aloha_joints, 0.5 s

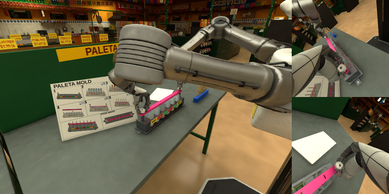R joints 109 39 -107 100 -95 88 -40, 573 -115 937, 0 0 -100, 48 -87 0, 24, tips 15 30 134, 25 69 135, 6 71 135, -12 47 60. L joints 94 76 -99 105 140 -54 -72, 572 276 936, 1 0 -100, 13 99 0, 23, tips 15 -31 134, 26 -72 135, 6 -70 135, -11 -47 61. Torso joints 662. Base. Camera 122 742 1328, 60 -67 -44, -75 -67 -1
[1.641, 1.328, -1.726, 1.830, 2.437, -0.946, -1.252, 0.22, 0.015, -0.031, 0.134, 0.026, -0.072, 0.135, 0.006, -0.070, 0.135, -0.011, -0.047, 0.061, 1.903, 0.680, -1.868, 1.746, -1.659, 1.542, -0.691, 0.23, 0.015, 0.030, 0.134, 0.025, 0.069, 0.135, 0.006, 0.071, 0.135, -0.012, 0.047, 0.060, 0.662, 0.000, 0.000, 0.000]

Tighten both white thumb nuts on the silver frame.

[1.586, 1.069, -1.592, 1.583, 2.377, -1.619, -2.029, 0.08, 0.014, -0.044, 0.130, 0.025, -0.063, 0.133, 0.007, -0.063, 0.132, -0.011, -0.047, 0.061, 1.782, 0.591, -1.854, 1.325, -1.153, 1.799, -0.011, 0.08, 0.014, 0.041, 0.131, 0.025, 0.067, 0.134, 0.007, 0.066, 0.133, -0.012, 0.047, 0.060, 0.661, 0.000, 0.000, 0.000]
